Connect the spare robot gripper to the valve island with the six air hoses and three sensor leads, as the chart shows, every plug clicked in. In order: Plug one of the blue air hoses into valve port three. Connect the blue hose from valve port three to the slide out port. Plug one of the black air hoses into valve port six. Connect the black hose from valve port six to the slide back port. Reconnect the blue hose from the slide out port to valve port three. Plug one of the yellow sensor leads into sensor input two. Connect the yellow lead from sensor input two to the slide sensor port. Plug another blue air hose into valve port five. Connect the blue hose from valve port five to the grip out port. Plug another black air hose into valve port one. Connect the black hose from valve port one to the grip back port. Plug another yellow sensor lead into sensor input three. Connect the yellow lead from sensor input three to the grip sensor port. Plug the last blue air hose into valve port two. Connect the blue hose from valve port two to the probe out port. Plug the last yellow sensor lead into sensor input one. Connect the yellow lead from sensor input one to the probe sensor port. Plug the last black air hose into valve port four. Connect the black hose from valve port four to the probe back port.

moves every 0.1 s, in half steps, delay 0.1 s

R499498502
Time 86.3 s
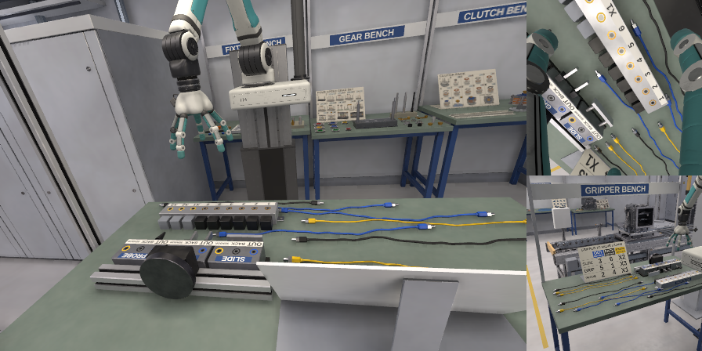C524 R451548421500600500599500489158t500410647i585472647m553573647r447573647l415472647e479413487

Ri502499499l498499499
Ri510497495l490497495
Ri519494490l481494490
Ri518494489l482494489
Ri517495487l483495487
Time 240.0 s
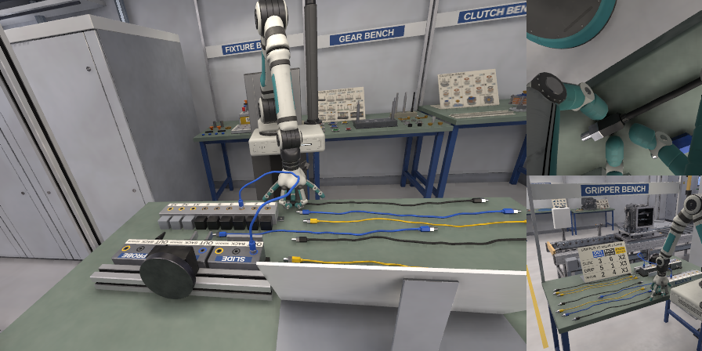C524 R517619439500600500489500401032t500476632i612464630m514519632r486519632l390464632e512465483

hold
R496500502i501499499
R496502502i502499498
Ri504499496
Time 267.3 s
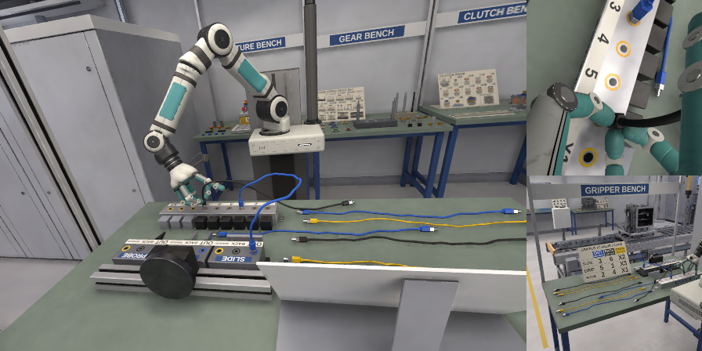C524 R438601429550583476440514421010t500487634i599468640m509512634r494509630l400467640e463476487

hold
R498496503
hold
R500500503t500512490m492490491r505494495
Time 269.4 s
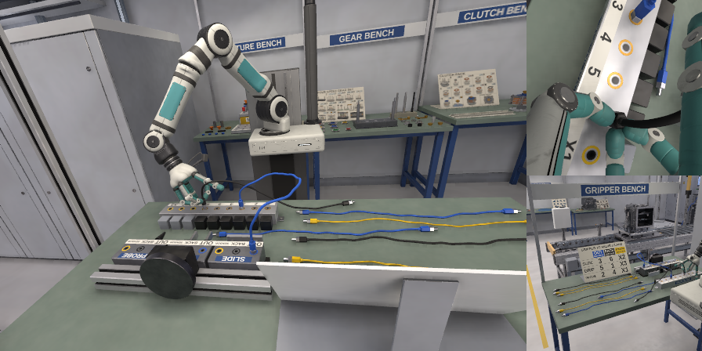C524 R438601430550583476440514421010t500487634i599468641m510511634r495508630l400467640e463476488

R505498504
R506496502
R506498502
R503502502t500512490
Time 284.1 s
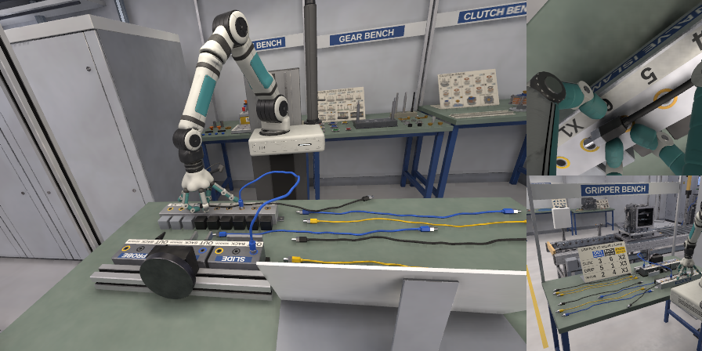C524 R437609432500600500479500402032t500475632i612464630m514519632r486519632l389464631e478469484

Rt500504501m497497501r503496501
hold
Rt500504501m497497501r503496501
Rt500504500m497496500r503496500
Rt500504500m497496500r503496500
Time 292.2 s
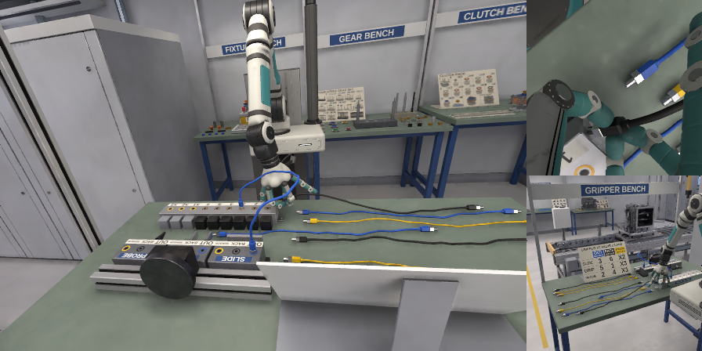C524 R509609425524597496483500401012t500485631i600468640m508511631r493511632l409471645e503464484

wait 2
R493492500
R488488499t500510491m499493496r500491495
R486486499
R486486499
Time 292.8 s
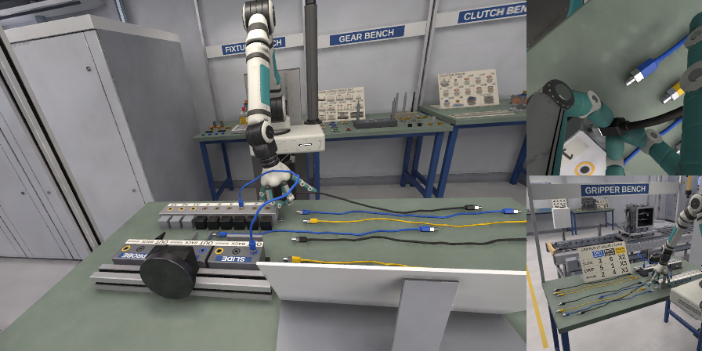C524 R509607424524597496483500401012t500485631i600468640m507511631r493511632l409471645e502463485

R484488498
R486490499
R488494499m500495498r500490493
hold
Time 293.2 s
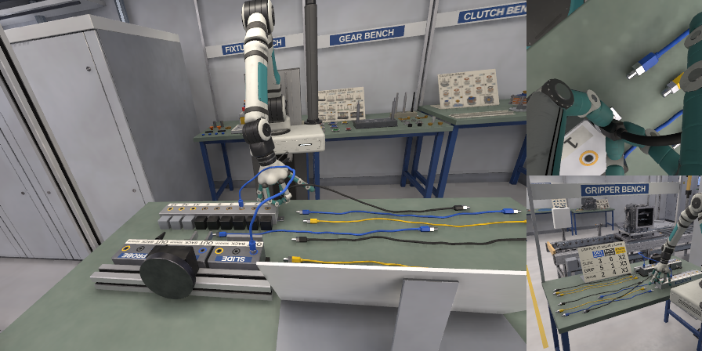C524 R507606424524597496483500401012t500484631i600468640m507510631r492512633l409471645e502463486

hold
Rr501488492
hold
hold
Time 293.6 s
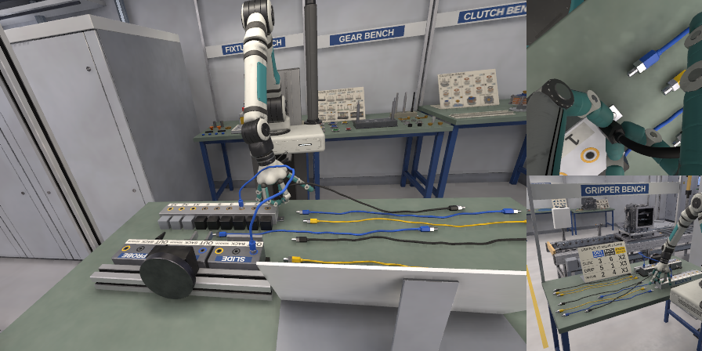C524 R506606424524597496483500401012t500485631i600468640m507510631r492512633l409471645e502463486

hold
hold
hold
R499494502t500511492m499496498r501487491
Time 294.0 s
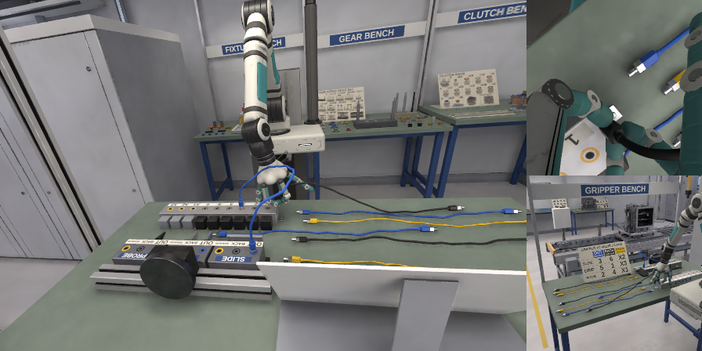C524 R506606424524597496483500401012t500485631i600468640m508510631r492512633l409471645e502463486

R502490501
R506480505
R509470512
R507460528t500507494i499500500m501498500r500490493
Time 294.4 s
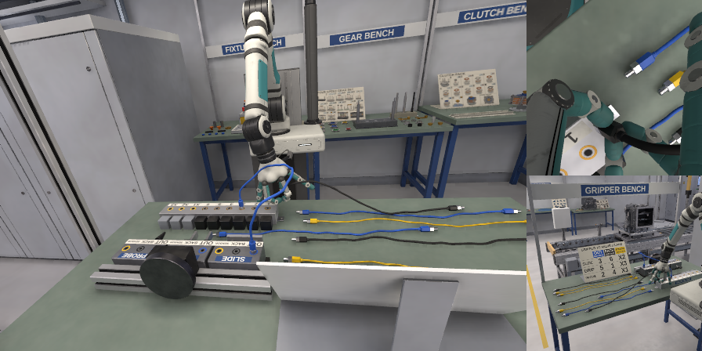C524 R508602425524597496483500401012t500485631i600468640m507511632r491511633l409471645e503461490

R503456542t500507495
R487460550501502498500i499500501
R469468551500504497500i496501502m500497498r503492494
R445478543499508494500m498497497r506494494
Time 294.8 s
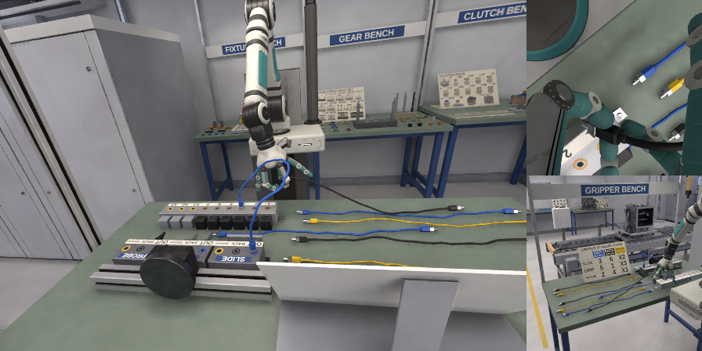C524 R505594434524597495482500402013t500486630i598468641m509510633r487509631l409471645e504457504

R423486535499510494500i498501501m497497497r507494494
R411490528499510494500t500507495i497501502m496497496r508493493
R408492526499510494500t500508495i496501502m496496496
R408494523499510494500i497501501m496496496r508492492
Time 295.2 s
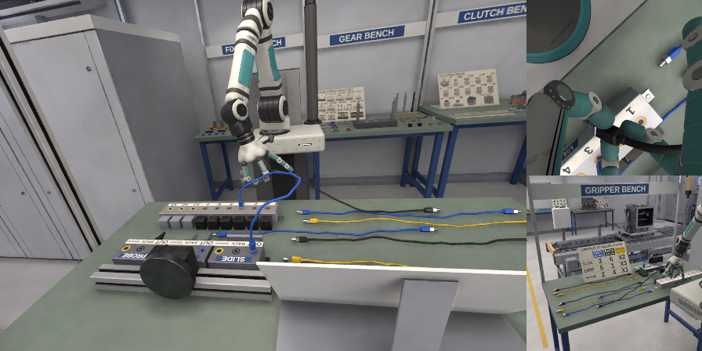C524 R488591441529595492474499403012t500487630i593470644m508510632r488509631l409471645e501457508

R406494522499510494500
R406494522499510494500i498501501r509492492
R405494523499512494500
R406494519498514493500
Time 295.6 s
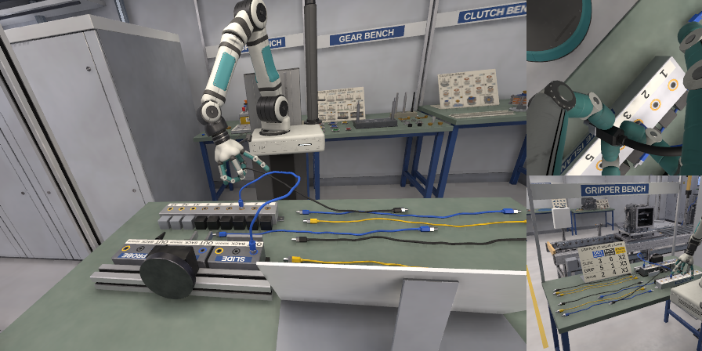C524 R468590446533594488467500406011t500487630i591471645m508510632r488510632l409471645e494458506

R408494513496516492500i498500500m495497496r509492492
R409496501492522487500
R410498490490528483500t500505497m496498497r508493493
R420502477490528483500t500503498m497499498r506494494
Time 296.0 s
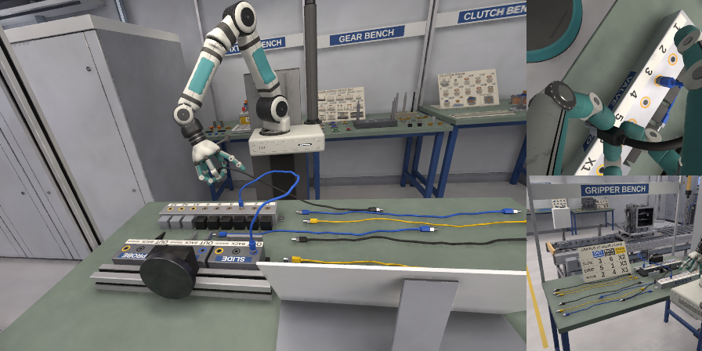C524 R449589446539589477452499412011t500487630i588471645m507510632r490511631l409471645e482461503

R437506465492526484500
R463512452494518488500
R484518445495510494500
R495524446t500505496m497498497r506493494
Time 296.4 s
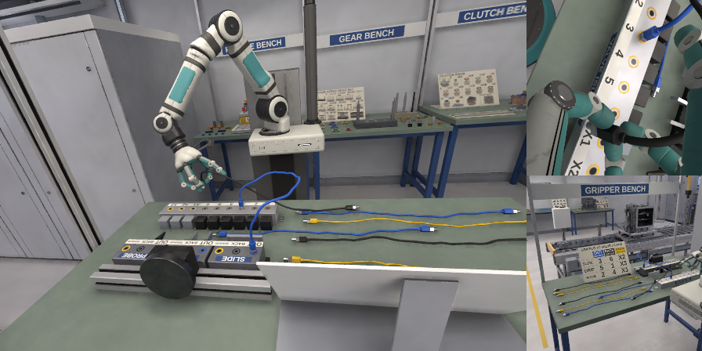C524 R439592436544584468440501420011t500486630i588471645m507510632r491511631l409471645e471467497

R502528454500502500500m496497496
R504528468t499507495r506492493
R503526482r506491493
R502520494m496496497r507491493
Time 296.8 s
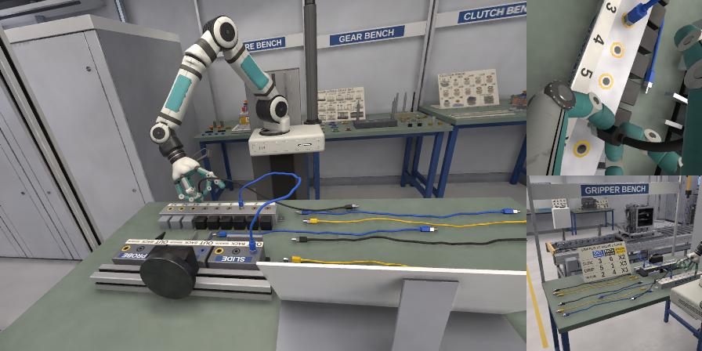C524 R439598428544584468440501420010t500487630i588471645m506510631r492511631l409471645e467472491

R501512498m496496496
R502504501
hold
hold
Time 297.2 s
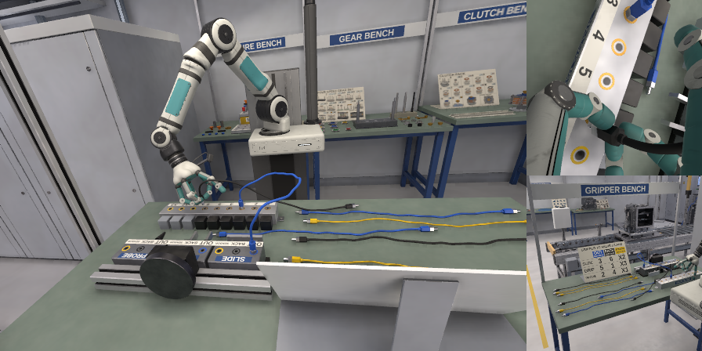C524 R439600428544584468440501420010t500487630i588471645m506510631r492511631l409471645e466472490

hold
hold
hold
R502498501t499507496r507490492
hold
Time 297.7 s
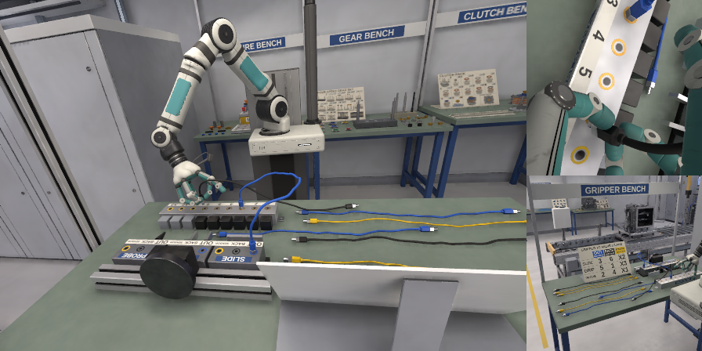C524 R439600428544584468440501420010t500487630i588471645m506510631r492511631l409471645e467472490

hold
hold
R510496497491500506500
R516496495484500511500t499506496m496497497
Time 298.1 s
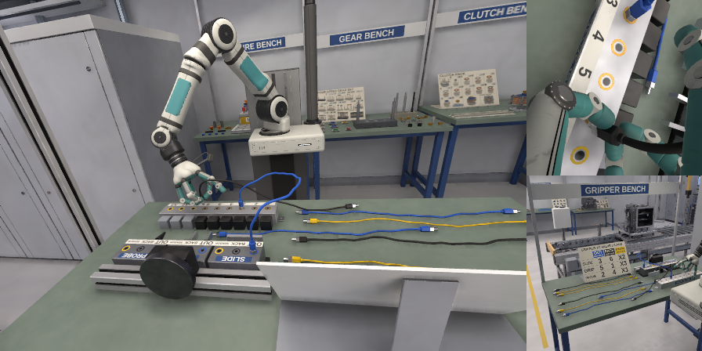C524 R440600427542584466440498420010t500487630i588471645m506510631r492511631l409471645e467472491

R514506498488500509500
R506514499r507491492
R501516498t499506497
R500510500t499506497l500501500
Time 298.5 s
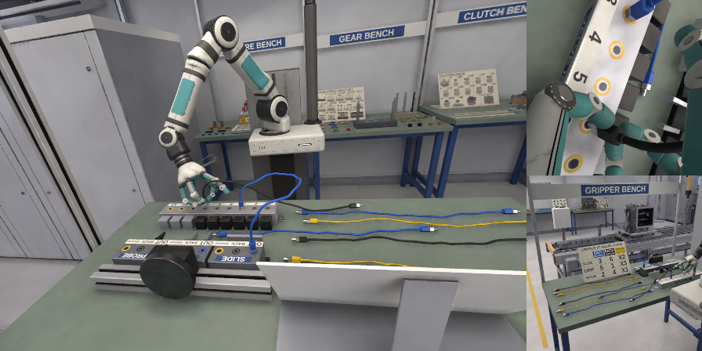C524 R442602427539584462440492421010t500487631i588471645m506510631r492511631l408469644e468471491

R499504502
R498502503498500499500
R496500505
R496500505498500499500
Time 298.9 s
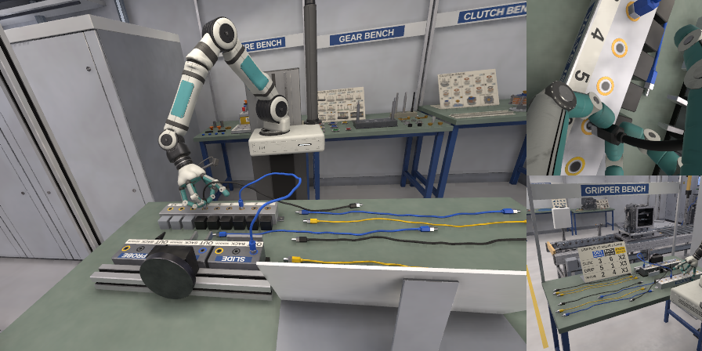C524 R441603427539583461440492421010t500487631i588471645m506510631r492511631l408470644e467472491

R498500503498500499500
hold
R499500504
R500500507502500504500t499506496m497498498l502501500
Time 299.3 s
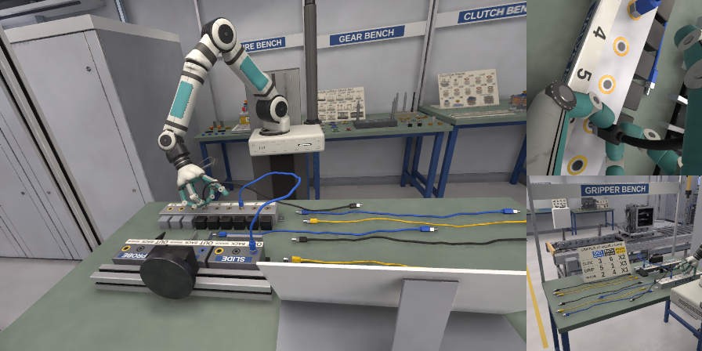C524 R441603427540583461440492421010t500487631i588471645m506509631r493511631l408470644e466472491

R500500507505500506500
R499500504507500510500t499507495m497495495r504491494l502500501
R499502504509500512500t499506496m497495496r503492495
R499502504509502512500t500508495r503492496l501500501
